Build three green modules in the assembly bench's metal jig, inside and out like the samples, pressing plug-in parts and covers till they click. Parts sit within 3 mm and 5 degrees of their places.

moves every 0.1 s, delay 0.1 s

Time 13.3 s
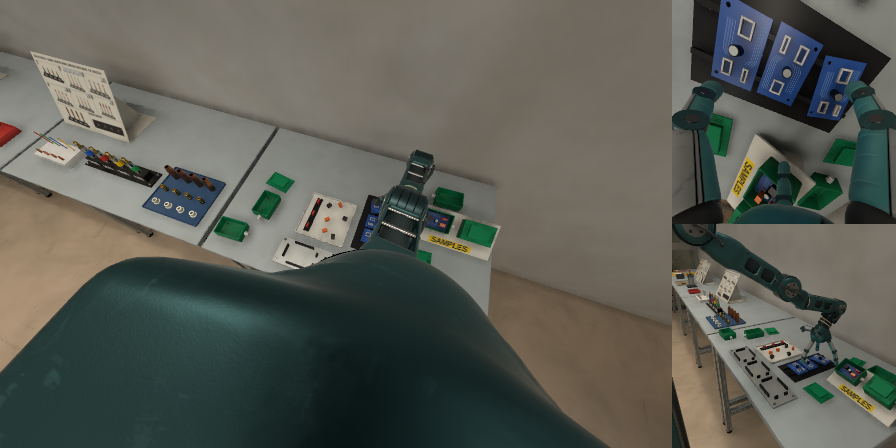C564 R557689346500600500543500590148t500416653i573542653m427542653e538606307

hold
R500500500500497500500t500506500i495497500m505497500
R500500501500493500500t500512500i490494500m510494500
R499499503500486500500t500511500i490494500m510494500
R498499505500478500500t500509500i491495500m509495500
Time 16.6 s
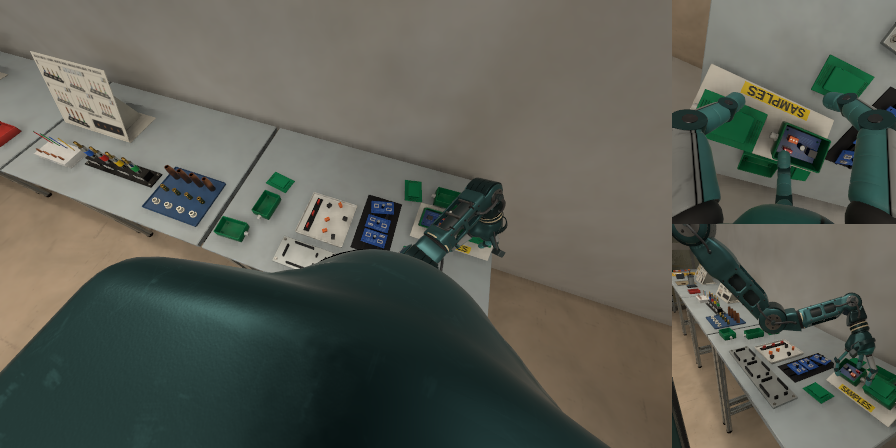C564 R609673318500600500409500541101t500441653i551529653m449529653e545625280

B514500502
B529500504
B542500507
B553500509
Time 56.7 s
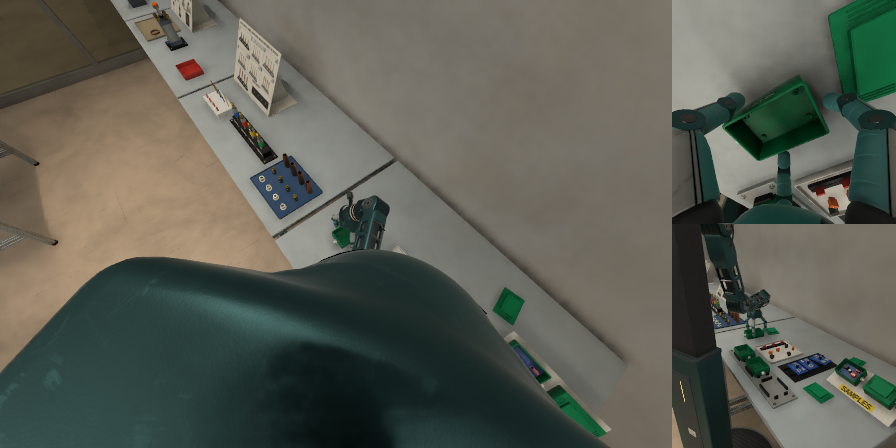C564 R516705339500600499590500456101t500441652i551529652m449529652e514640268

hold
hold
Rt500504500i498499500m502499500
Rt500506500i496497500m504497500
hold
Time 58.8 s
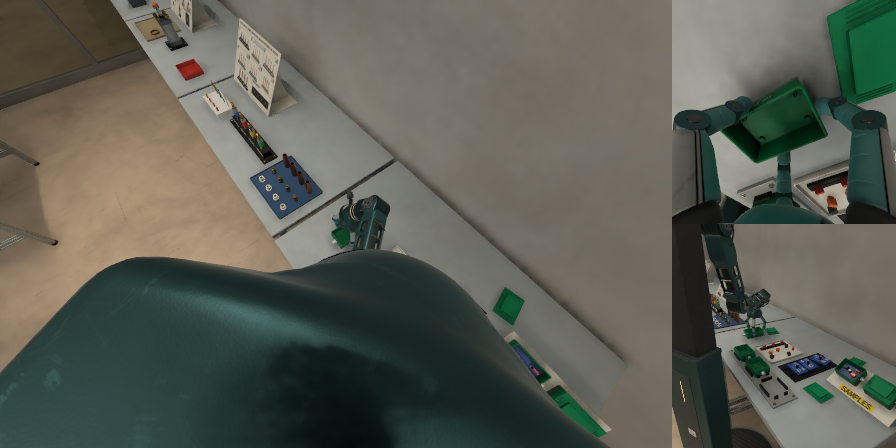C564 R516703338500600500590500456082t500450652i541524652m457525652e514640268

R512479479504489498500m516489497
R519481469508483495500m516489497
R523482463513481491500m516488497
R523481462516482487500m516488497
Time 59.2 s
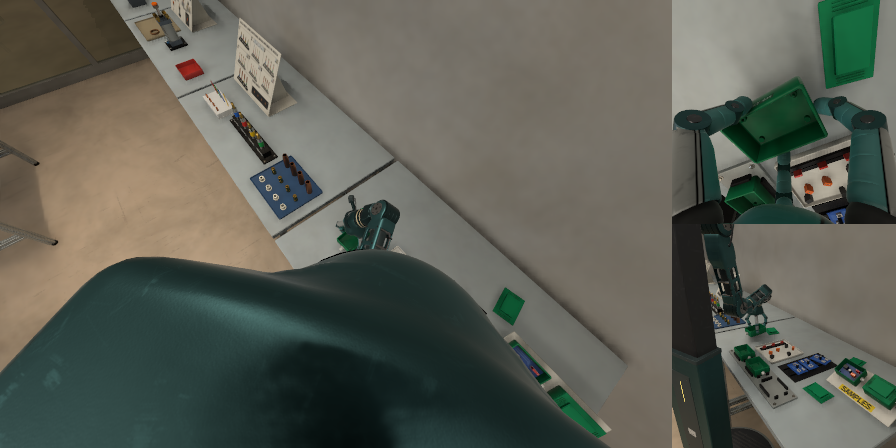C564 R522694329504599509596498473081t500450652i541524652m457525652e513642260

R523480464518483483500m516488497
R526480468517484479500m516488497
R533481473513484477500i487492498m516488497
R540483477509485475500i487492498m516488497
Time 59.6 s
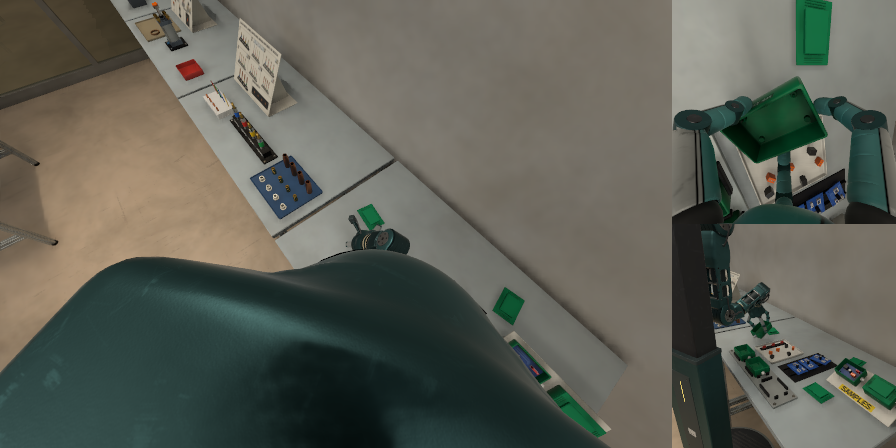C564 R533686316523590537597477494081t500450652i541524652m457525652e505644241

R547486478504487475500i487492498m516487497
R551489475498489476500i487492498m515487497
R550492469493491478500i487492498m515487497
R548494464490492480500i487492498m515487497
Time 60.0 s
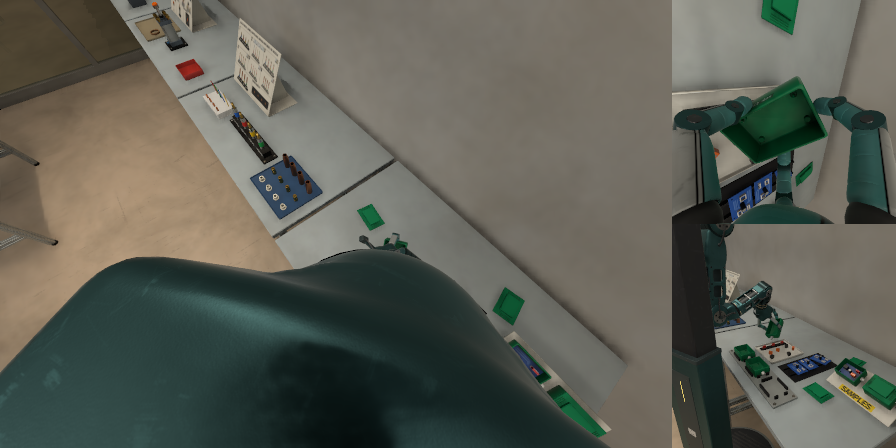C564 R553680306543577546584447511081t500450652i541524652m457525652e499643235

R544495459487494482500i487492498m515487497
R539496455486495484500i487492497m515486496
R534497451484496487500i487492497m515486496
R530498448483497489500i487491497m515486496
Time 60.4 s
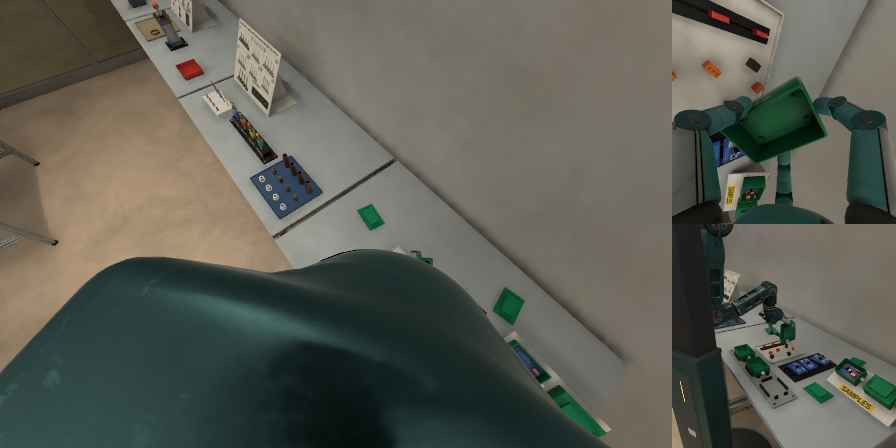C564 R570678288557573539567432529081t500450652i541523652m457525652e497643237

R525498446482498490500i487491498m514486497
R520498443482497492500i488492498m514486497
R513498441481497494500i488492498m514486497
R508499440480497495500i488492498m514486497
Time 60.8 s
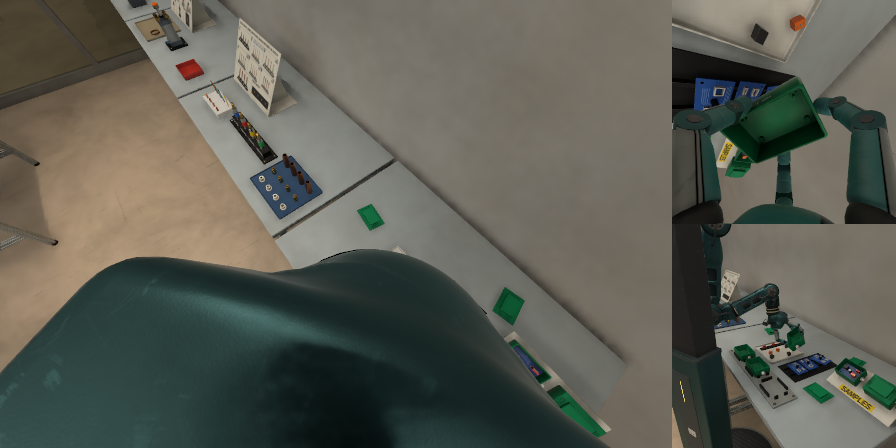C564 R580677265564573524557434548081t500450652i541524652m457525652e494643239

R502500440479496498500i488492498m514486497
R496500439478495501500i488492498m514486497
R490502441478494505500t500515498i488492498m514485497
R484504443479493509500i488492498m514485497
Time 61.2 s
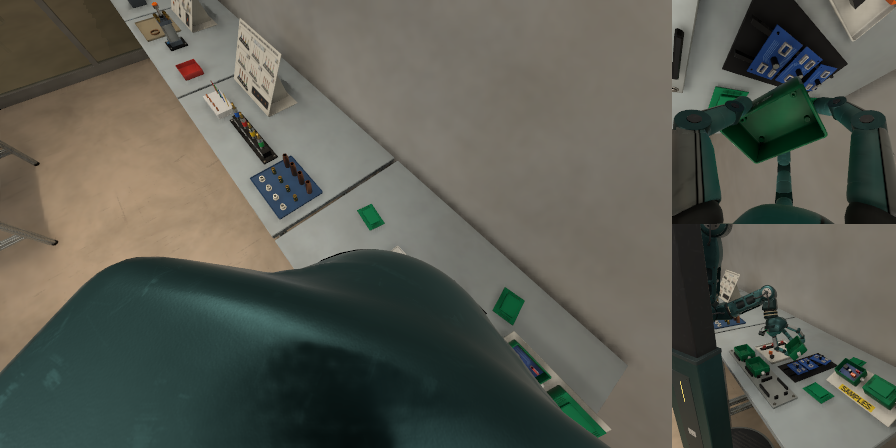C564 R580677240564577507552450569081t500450652i541524652m457525652e490642241

R478507447481491515500i489492498m514485497
R475509453484489519500i489492498m514485497
R475513462488488524500i489492498m514485497
R477516471493489527500i489492498m514485497
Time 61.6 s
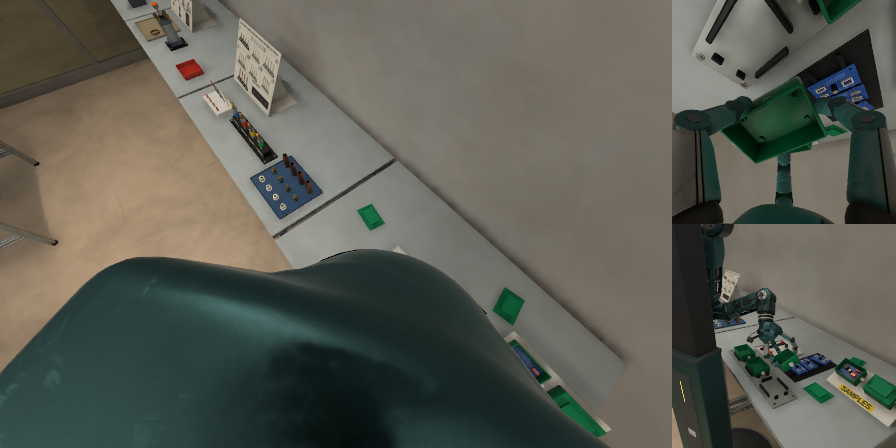C564 R570680219545589496548480585081t500450652i541524652m457525652e489642246

R483518479498490528500i489492498m514485497
R489518486501492527500i489492498m514485497
R494514492502495521500i489492498m514485497
R496508496501498513500i489492498m514484497
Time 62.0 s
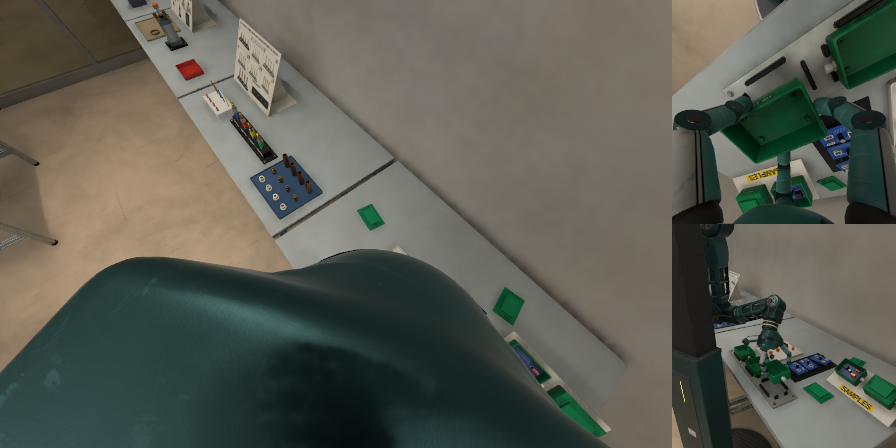C564 R562688211508600498540498592081t500450652i541524652m457525652e500644245

R498503499501499506500i490492498m514484497
R499501500i490492498m514484497
Ri490492498m514484496
Ri490492498m514484496
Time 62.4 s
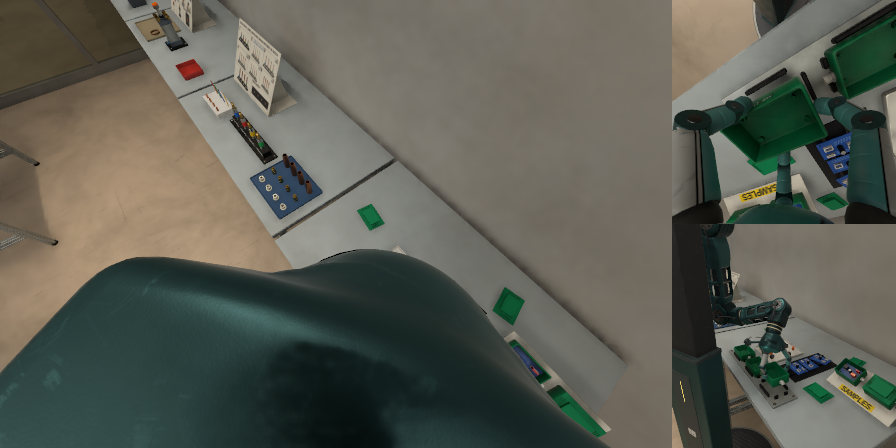C564 R561689211500600500539500592081t500450652i541524652m457525652e506644244

Ri490492498m514484496
Ri490492498m514484496
Ri490492498m514484496
Ri490492498m514484496
Ri491492498m514484496
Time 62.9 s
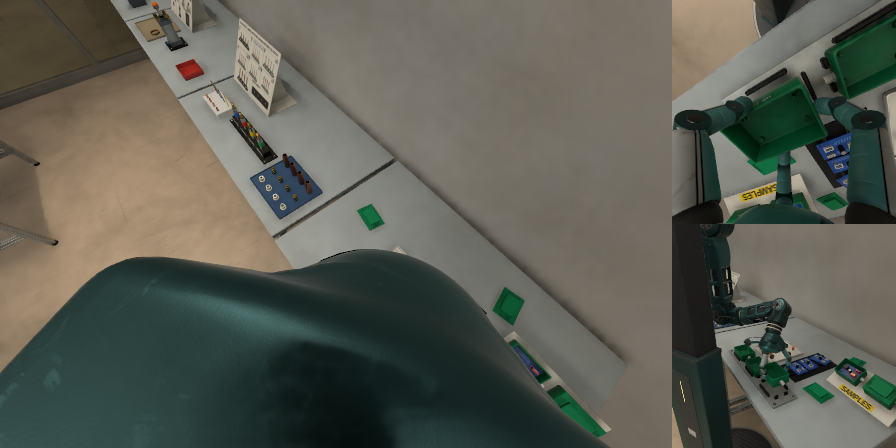C564 R561689211500600500539500592081t500450652i541524652m457525652e505644244

Ri491492498m514483496
Ri491492498m514483496
R500500500i491492498m514483496
R500505500i491492498m514483496
R499512501i491492498m514483496
R498519501i491492499m514483497
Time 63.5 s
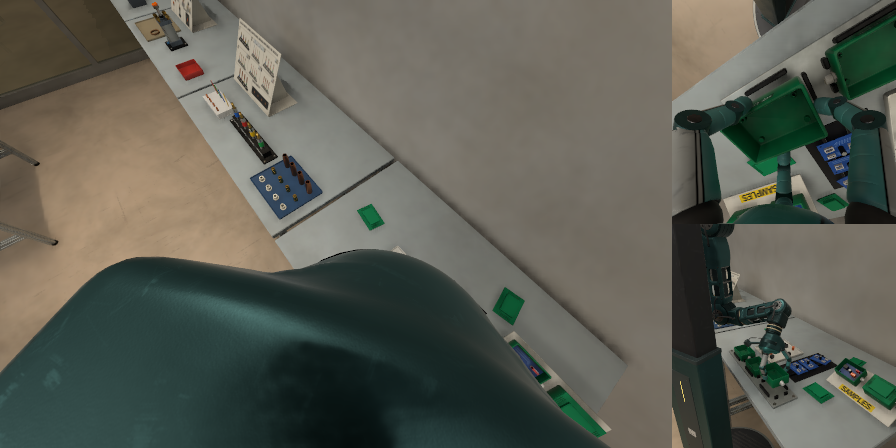C564 R561691211500600500539500592081t500450652i541524652m457525652e505644244

R498523501i491492499m514483497
R499521501500499499500i491492499m514483497
R500516501i491492498m514483496
R500511500i491492498m514483496
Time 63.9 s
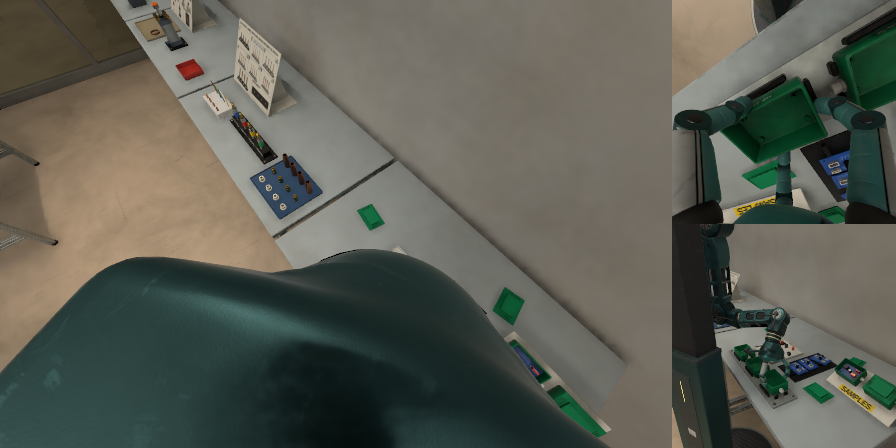C564 R561700211501600500538500593081t500450652i541524653m457525652e503644244

R500508500i491492498m514483496
R500504500t499515498i491492498m514483496
Ri491492498m514483496
Rt499514498i492492498m514483496
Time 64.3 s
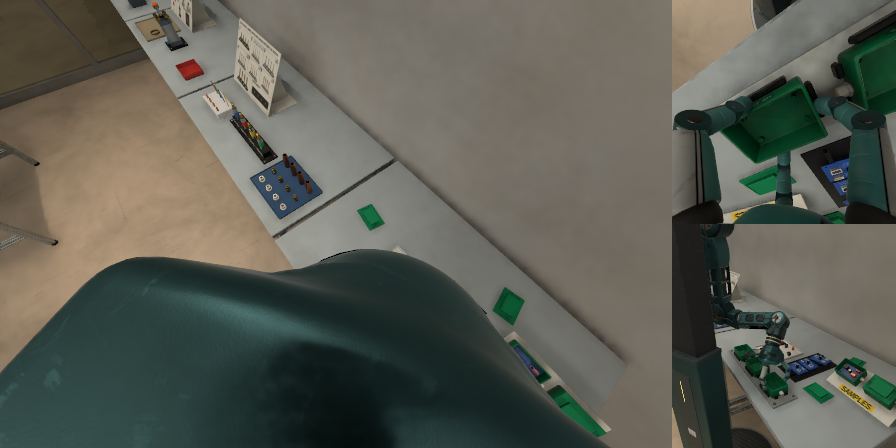C564 R561702211501600500538500593081t500450652i541524652m457525652e503644244

Rt499514498i492492498m514483496
Rt499511499i494494499m512489498
Rt500504500i498498500m504496500
Rt500499500i501500500m499500500
Rt500499500i501501500m499501500
Rt500498500i502501500m499501500
Rt500498500i502501500m499501500
Rt500495500i506504500m496503500
Rm495503500
Rt500498500m497502500
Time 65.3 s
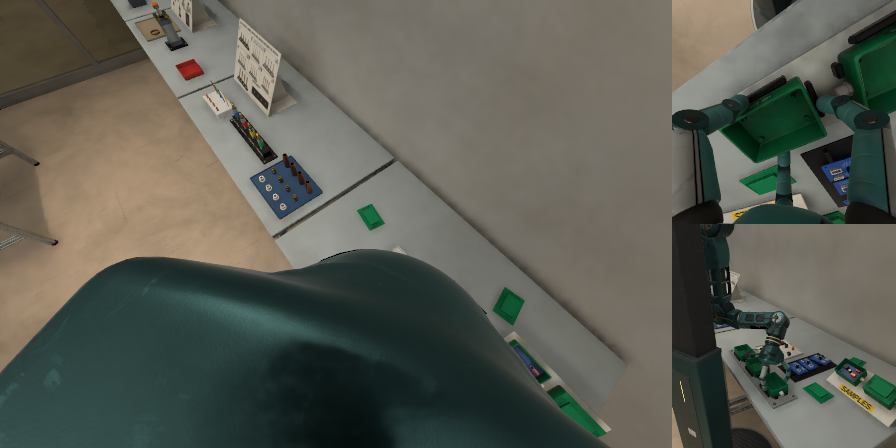C564 R561702211501600500538500593092t500445652i546526652m453527652e503644244

hold
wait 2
R500499500
R500494500
R500489500
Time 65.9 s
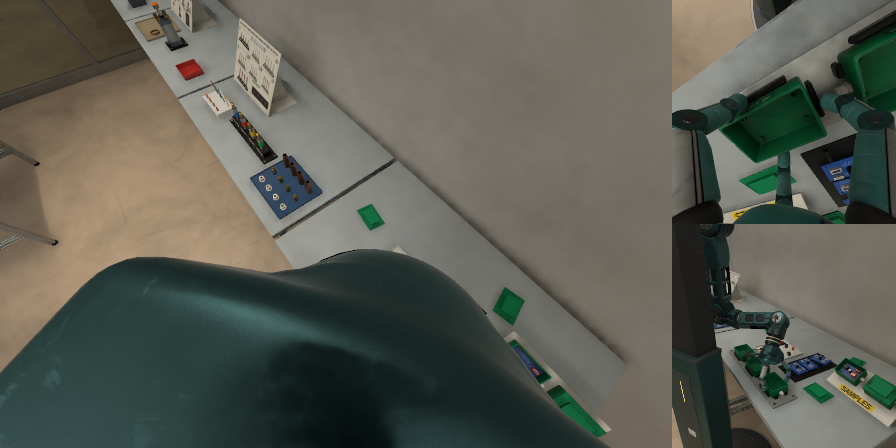C564 R561702211501600500538500593096t500444652i548528652m451528652e503644244

R500486500
R500487500
R500492500
R500497500
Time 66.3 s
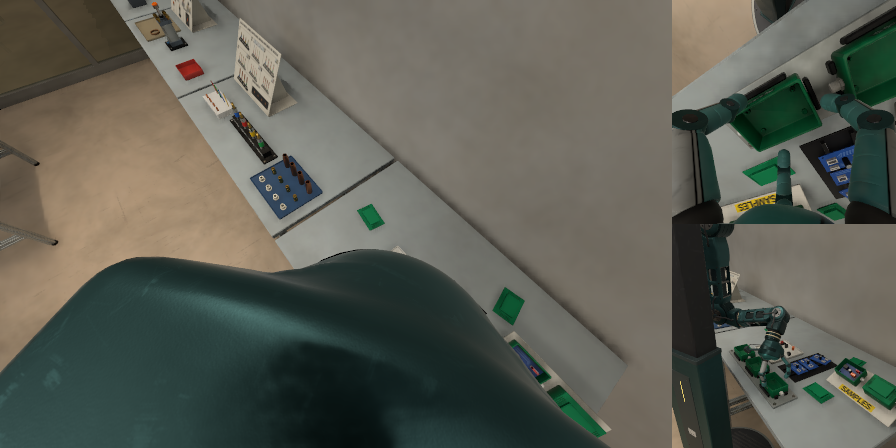C564 R561697211501600500538500593096t500444652i548528652m451528652e503644244

hold
hold
R502497502500499500500t500503500i497499500m502499500
R505493505500497500500t500509500i493496500m507496500
R514492516500490500500t500512500i489494500m510494500
